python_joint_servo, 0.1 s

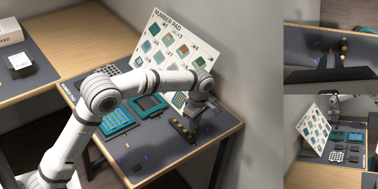R joints -6 28 83 -2 69 73, 635 56 39, 0 -3 -100, -92 -40 1, 22. Torso joints 252. Camera 134 -634 985, 27 67 -69, 93 -38 0
arm.servo_j([-0.108, 0.483, 1.452, -0.028, 1.211, 1.275])
arm.gripper.move(0.022)
torso.move(0.252)

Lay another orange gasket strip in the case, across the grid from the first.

arm.servo_j([-0.097, 0.496, 1.473, 0.000, 1.179, 1.354])
